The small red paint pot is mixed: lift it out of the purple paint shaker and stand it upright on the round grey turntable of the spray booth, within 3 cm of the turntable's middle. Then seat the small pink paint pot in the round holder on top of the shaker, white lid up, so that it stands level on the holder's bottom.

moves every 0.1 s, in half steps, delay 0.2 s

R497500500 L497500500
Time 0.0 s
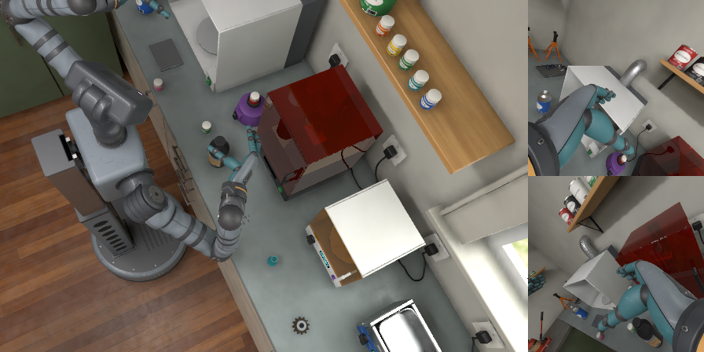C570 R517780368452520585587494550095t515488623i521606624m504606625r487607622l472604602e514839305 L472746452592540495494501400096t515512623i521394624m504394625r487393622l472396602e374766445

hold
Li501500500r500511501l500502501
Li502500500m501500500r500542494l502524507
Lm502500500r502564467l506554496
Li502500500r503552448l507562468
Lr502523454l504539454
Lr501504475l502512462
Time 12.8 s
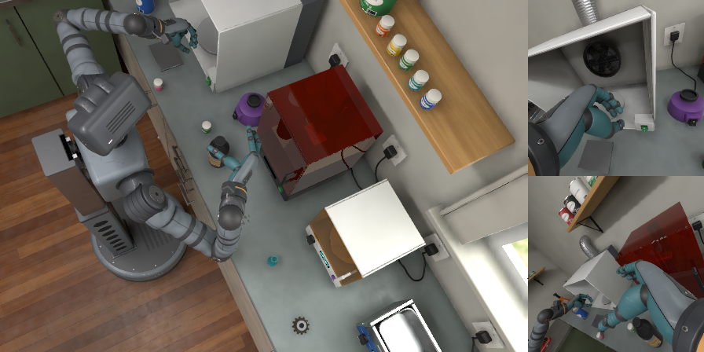C570 R517780368452520585586494550095t515488623i521606624m504606625r487607622l472604602e514838305 L483821467538592489439516422011t515466624i524441625m506440625r490460566l479461559e390808470

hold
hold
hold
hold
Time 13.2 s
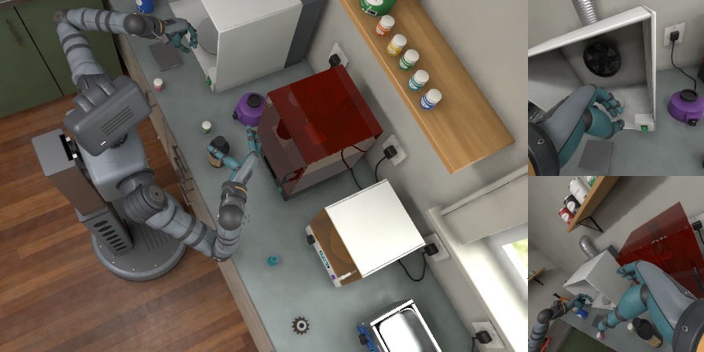C570 R517780368452520585586494550095t515488623i521606624m504606625r487607622l472604602e514838305 L484821467538592489439516422011t515466624i524441625m506440625r490460566l479461559e390808470

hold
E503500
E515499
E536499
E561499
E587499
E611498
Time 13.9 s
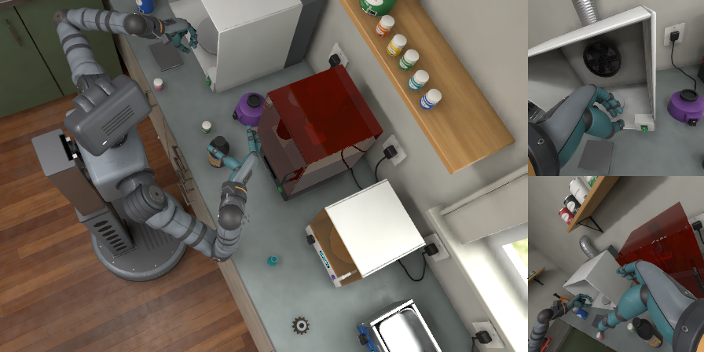C570 R517780368452520585586494550095t515488623i521606624m504606625r487607622l472604602e514838305 L483821467538592489439516422011t515466624i524441625m506440625r490460566l479461559e390808470

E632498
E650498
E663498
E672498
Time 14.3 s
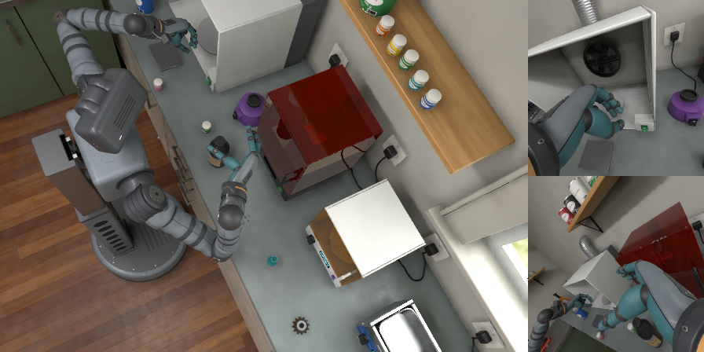C570 R517780368452520585586494550095t515488623i521606624m504606625r487607622l472604602e514838305 L484821467538592489439516422011t515466624i524441625m506440625r490460566l479461559e390808470

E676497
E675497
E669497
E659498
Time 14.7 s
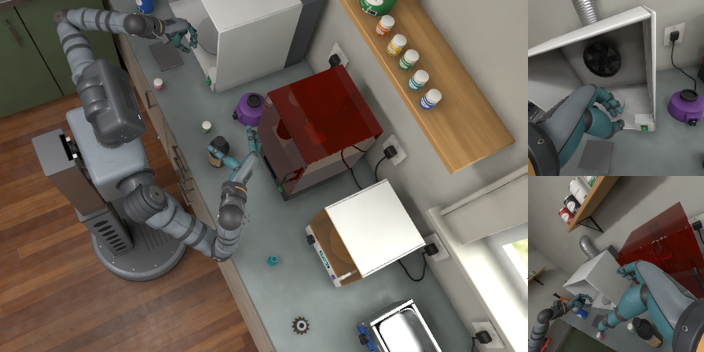C570 R517780368452520585586494550095t515488623i521606624m504606625r487607622l472604602e514838305 L484821467538592489439516422011t515466624i524441625m506440625r490460566l479461559e390808470

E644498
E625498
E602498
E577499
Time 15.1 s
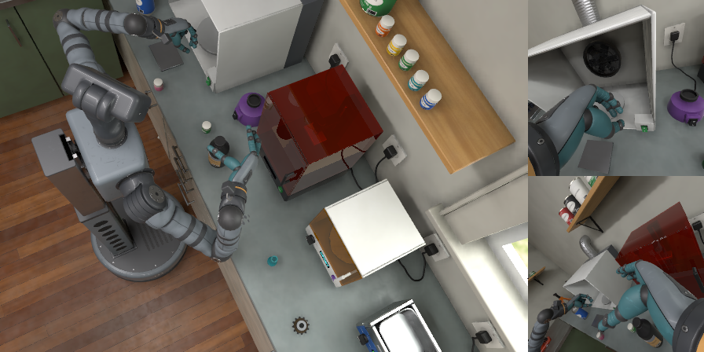C570 R517780368452520585586494550095t515488623i521606624m504606625r487607622l472604602e514838305 L483821467538592489439516422011t515466624i524441625m506440625r490460566l479461559e390808470

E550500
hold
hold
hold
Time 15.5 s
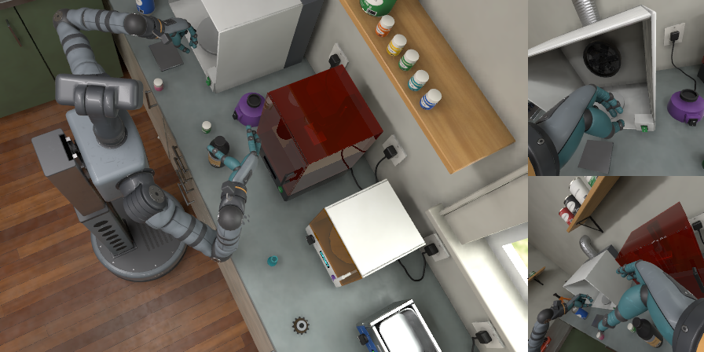C570 R517780368452520585586494550095t515488623i521606624m504606625r487607622l472604602e514838305 L483821467538592489439516422011t515466624i524441625m506440625r490460566l479461559e390808470

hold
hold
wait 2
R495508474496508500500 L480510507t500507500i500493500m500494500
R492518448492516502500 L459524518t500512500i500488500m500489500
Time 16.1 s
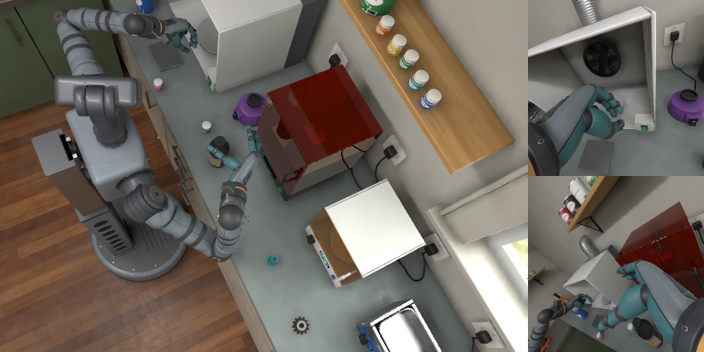C570 R517780367453521586587495549095t515488623i521606624m504606625r487607622l472604602e514838305 L483821467538592490439516423011t515466624i524441625m506440625r490460566l479461559e390808470

R490526423488522501500 L439536525t500517500i500483500m500484500
R488534407486526501500e453508438 L424544531t500518500i500483500m500483500
R489536399484528501500e437508425 L418550532t500512500
R489536399482528501500e431504431 L419552530
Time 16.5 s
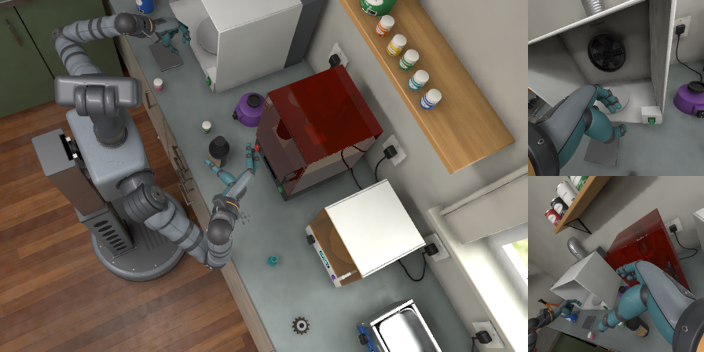C570 R516786353466527590594499535095t515488623i521606624m504606625r487607622l472604602e507840295 L471828472538592489439516422043t515482624i524424625m506424625r490460566l479461559e383829460

R489536399482528503500e431504443 L419554530500500498500
R489536401482528503500e430506451 L417554528498502494500t500501500
R489536401482528501500e432506459 L417554526498502492500
R489536401482528501500e429506467 L417556524498502492500
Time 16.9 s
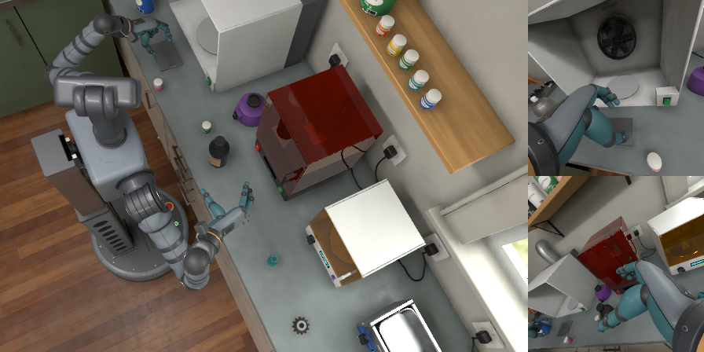C570 R515794331486538591599504513095t515488623i521606624m504606625r487607622l472604602e492842282 L454840479541591488439517423055t515488624i524418625m506418625r490460566l479461559e377845439

R491536401484528503500e425504472 L417556520498502492500
R490536403484528503500e423504476 L415558518498502492500
R490538403482528501500e419502480 L417558520498502492500
R490538403482530501500e415500486 L417558520498502492500
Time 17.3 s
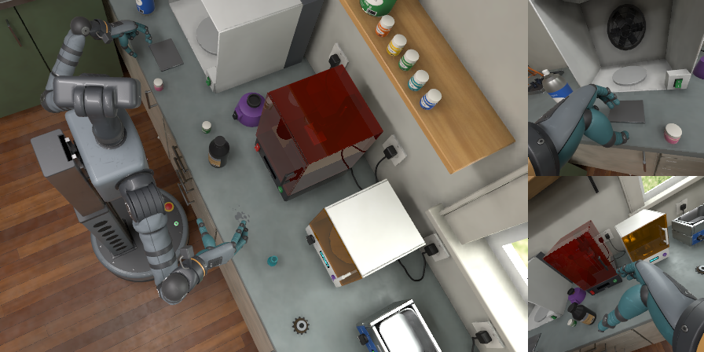C570 R513804307507550586599506488095t515488623i521606624m504606625r487607622l472604602e477843276 L433854484548587486440521423056t515489624i524418625m506418625r490460566l479461559e376851422

R490536403482530503500e410496490 L417558520498502492500
R490538403482530503500e408490494 L419560520496502492500
R492538404482530501500e406486500 L421560522498502492500
R492536406484528501500e410482504 L423558524498502494500
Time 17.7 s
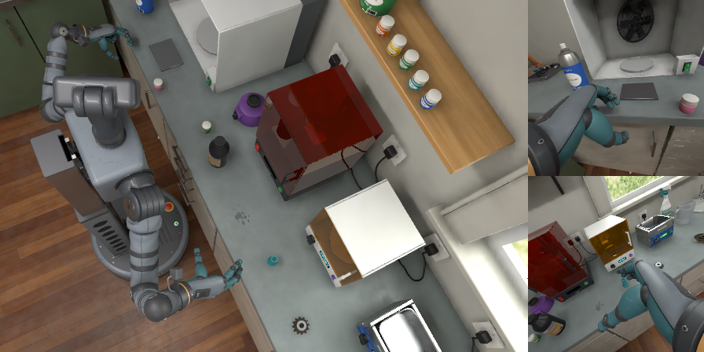C570 R512811288522560577595505469095t515488623i521606624m504606625r487607622l472604602e457842273 L417865488553583484440523423056t515489624i524418625m506418625r490460566l479461559e376852417

R492534416484526501500e424478506 L433552521498502494500
R495530428486524501500e448486508 L443544517498502494500
R499522446490520502500 L457532514
R500516464494512502500 L474522509498500500500
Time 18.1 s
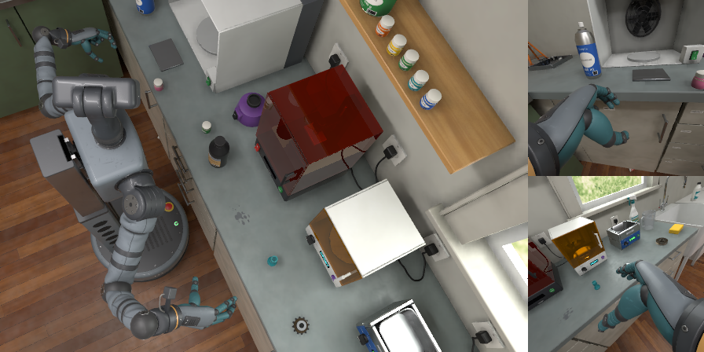C570 R511818268535568564587501451095t515488623i521606624m504606625r487607622l472604602e442838274 L402876492558579482440526424056t515489624i524418625m506418625r490460566l479461559e375851422

R501508482496506500500 L488512505
R502504494
L502500500
hold
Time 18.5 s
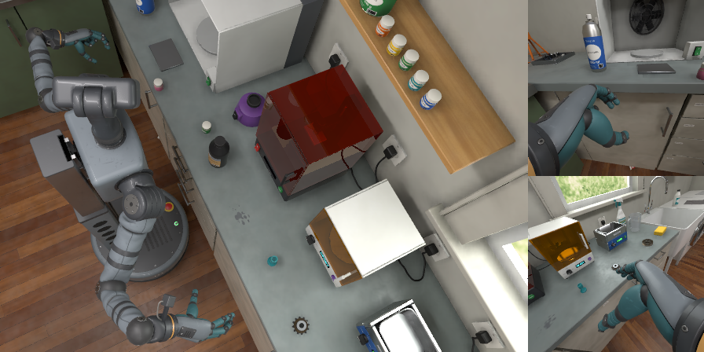C570 R510820263539570559584500446095t515488623i521606624m504606625r487607622l472604602e440839275 L398879493558579481441526424056t515489624i524418625m506418625r490460566l479461559e375850425

L502500500500500500500
hold
R504500502
hold
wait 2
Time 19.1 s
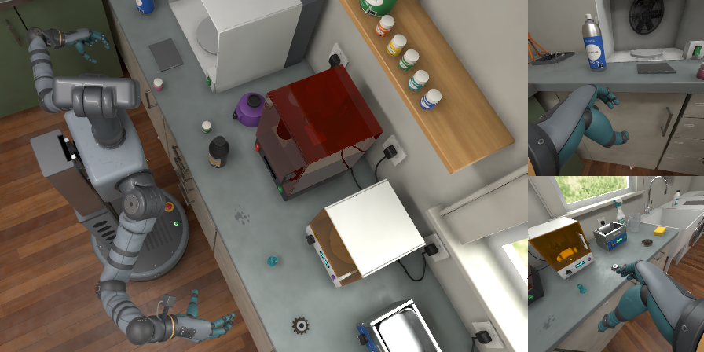C570 R511820263539570559584500446095t515488623i521606624m504606625r487607622l472604602e440839275 L398879493558579481440526424056t515489624i524418625m506418625r490460566l479461559e375850425

R504502500 L502502500
R504506500 L502506500
R502514500e500512500 L502512500e500512498
R502520502e500520498 L502520500e498522498
R502526502e500526498 L500526500e498528498
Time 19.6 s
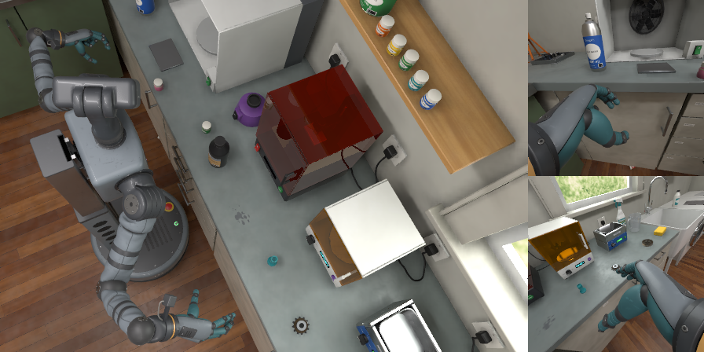C570 R511822263539570559584499446095t515488623i521606624m504606625r487607622l472604602e440840275 L398881493558579481440526424056t515489624i524418625m506418625r490460566l479461559e375851425

R502530500e500530498 L500530500e500532500
R502538500e500536500 L502536500e500538500
R502544500e500542500 L502542500e500540500
R502548500e500546504 L502548500e502542500
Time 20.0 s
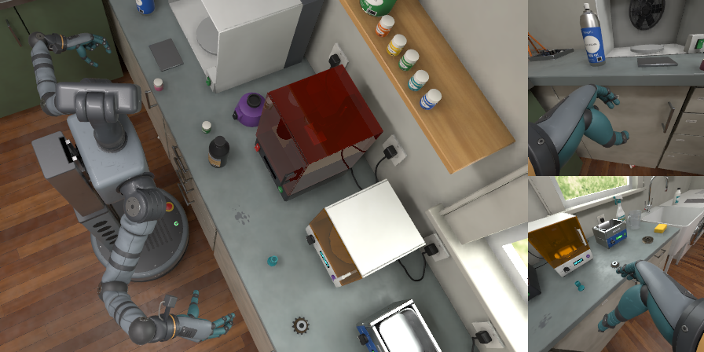C570 R511829263539570559584500446095t515488623i521606624m504606625r487607622l472604602e440847275 L398887493558579481440526424056t515489624i524418625m506418625r490460566l479461559e375858425

R502550500e498546506 L502552502e502542502
R502548502e498544504 L502548502e502542500
R502542502e500540500 L500540500e500542500
R502542500e500540500 L500540500e500542498
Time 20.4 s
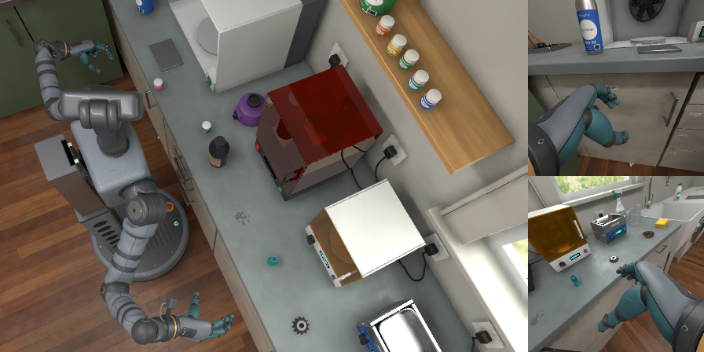C570 R511841264539570559584500446095t515488623i521606624m504606625r487607622l472604602e440857276 L398899493558579481440526424056t515489624i524418625m506418625r490460566l479461559e375867425

R502542500e500540500 L502542500e500542500
R500542500e500540500 L502542500e500542500
R502542500e502540500 L502542500e500542500
R502540500e502540498 L502540500e500540500
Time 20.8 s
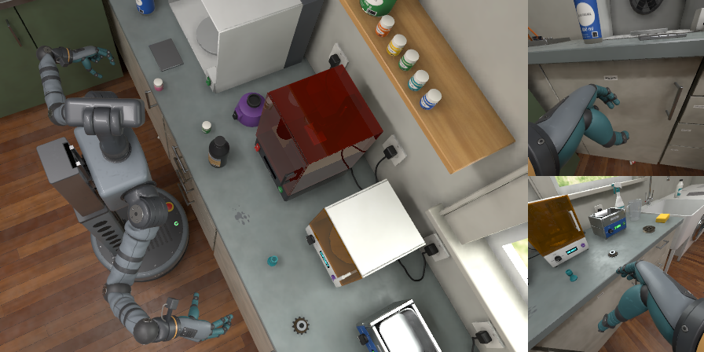C570 R511850264539570559584500446095t515488623i521606624m504606625r487607622l472604602e440866276 L398909493558579481440526424056t515489624i524418625m506418625r490460566l479461559e375876425

R502536500e502538498 L502536500e498540500
R502540500e500540498 L500540500e498540500
R502546500e500542500 L500544500e500542500
R502544500e500542500 L502542502e500542500
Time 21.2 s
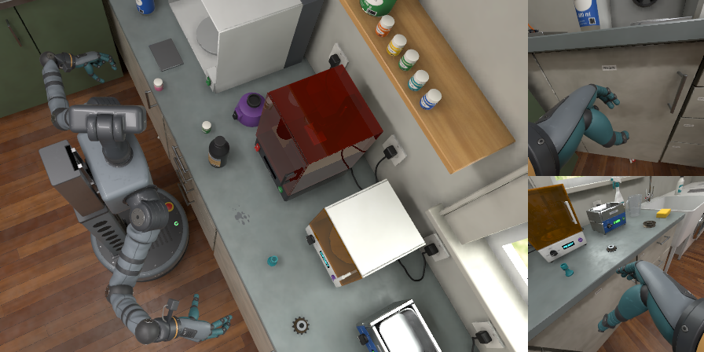C570 R511858263539570559584499446095t515488623i521606624m504606625r487607622l472604602e440875276 L398916493558579481440526424056t515489624i524418625m506418625r490460566l479461559e375885425

R502542502e500542500 L502542502e500542500
R502542502e500540500 L500542500e500542500
R500540500e500540500 L500540500e500542498
R500542500e500540500 L502542500e500542500
